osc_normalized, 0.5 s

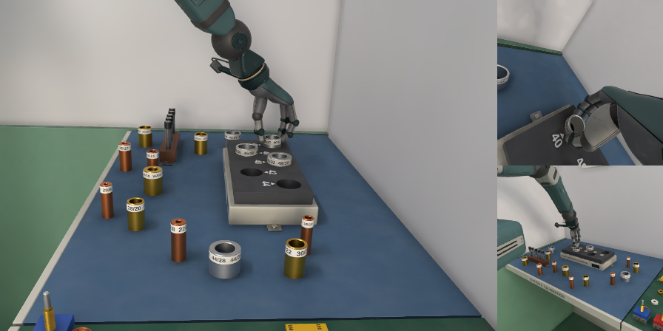R 784 20 76, 0 0 -100, 100 1 0, 33, tips 15 22 125, 24 70 125, 6 71 125. Camera 284 -807 356, 45 83 -34, 89 -46 5

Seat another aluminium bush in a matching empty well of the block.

[-0.001, -0.003, -0.024, 0.000, 0.000, 0.000, 0.12, -0.005, -0.080, 0.009, 0.003, 0.053, 0.004, 0.001, 0.054, 0.009]
